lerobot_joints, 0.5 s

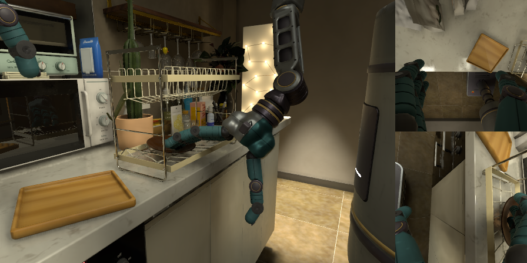R joints 34 66 9 135 -24 -44 -26, 522 -73 -27, 50 46 -73, 82 1 57, 202, tips 0 -150 209, 37 148 215, 0 148 215, -37 149 214. L joints 6 31 -8 95 -20 51 89, 683 387 287, 0 0 -100, 0 -100 0, 202, tips 0 120 232, 37 -117 234, 0 -117 234, -37 -117 234. Torso joints 235. Camera 186 486 256, 53 -82 -21, -84 -54 -2
{"right_j1.pos": 34.0, "right_j2.pos": 65.9, "right_j3.pos": 9.3, "right_j4.pos": 134.8, "right_j5.pos": -24.1, "right_j6.pos": -44.1, "right_j7.pos": -26.1, "right_grip.pos": 100, "right_thumb_x.pos": 0.0, "right_thumb_y.pos": -149.5, "right_thumb_z.pos": 208.7, "right_index_x.pos": 36.8, "right_index_y.pos": 148.2, "right_index_z.pos": 215.0, "right_middle_x.pos": 0.0, "right_middle_y.pos": 148.3, "right_middle_z.pos": 215.0, "right_ring_x.pos": -36.8, "right_ring_y.pos": 149.5, "right_ring_z.pos": 214.1, "left_j1.pos": 6.5, "left_j2.pos": 30.6, "left_j3.pos": -7.9, "left_j4.pos": 95.2, "left_j5.pos": -19.9, "left_j6.pos": 51.4, "left_j7.pos": 88.9, "left_grip.pos": 100, "left_thumb_x.pos": 0.0, "left_thumb_y.pos": 119.6, "left_thumb_z.pos": 231.8, "left_index_x.pos": 36.8, "left_index_y.pos": -116.9, "left_index_z.pos": 234.5, "left_middle_x.pos": 0.0, "left_middle_y.pos": -116.9, "left_middle_z.pos": 234.5, "left_ring_x.pos": -36.8, "left_ring_y.pos": -116.9, "left_ring_z.pos": 234.5, "t1.pos": 235.3}

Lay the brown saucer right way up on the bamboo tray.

{"right_j1.pos": 31.9, "right_j2.pos": 61.6, "right_j3.pos": 11.6, "right_j4.pos": 133.8, "right_j5.pos": -21.6, "right_j6.pos": -39.1, "right_j7.pos": -23.6, "right_grip.pos": 100, "right_thumb_x.pos": 0.0, "right_thumb_y.pos": -149.6, "right_thumb_z.pos": 209.1, "right_index_x.pos": 36.9, "right_index_y.pos": 148.6, "right_index_z.pos": 214.8, "right_middle_x.pos": 0.0, "right_middle_y.pos": 148.6, "right_middle_z.pos": 214.8, "right_ring_x.pos": -36.9, "right_ring_y.pos": 147.8, "right_ring_z.pos": 214.7, "left_j1.pos": 6.5, "left_j2.pos": 30.6, "left_j3.pos": -7.9, "left_j4.pos": 95.2, "left_j5.pos": -19.9, "left_j6.pos": 51.4, "left_j7.pos": 88.9, "left_grip.pos": 100, "left_thumb_x.pos": 0.0, "left_thumb_y.pos": 119.6, "left_thumb_z.pos": 231.8, "left_index_x.pos": 36.8, "left_index_y.pos": -116.9, "left_index_z.pos": 234.5, "left_middle_x.pos": 0.0, "left_middle_y.pos": -116.9, "left_middle_z.pos": 234.5, "left_ring_x.pos": -36.8, "left_ring_y.pos": -116.9, "left_ring_z.pos": 234.5, "t1.pos": 235.3}
